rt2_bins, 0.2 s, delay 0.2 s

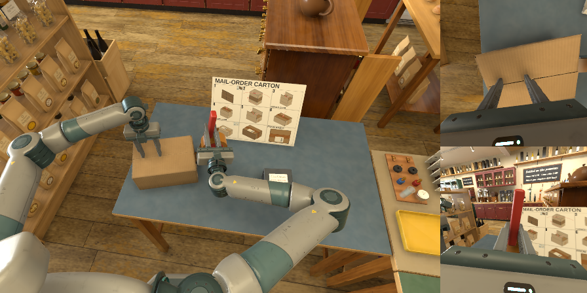R 684 -239 253, 99 15 -4, 14 -97 -19, 22. L 644 19 128, -8 -1 -100, 9 -100 0, 60. Base. Camera 59 -291 1029, 57 1 -82, 0 -100 -2

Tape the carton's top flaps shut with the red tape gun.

0 128 128 147 127 128 129 255 128 128 128 128 128 128 135 128 128 128
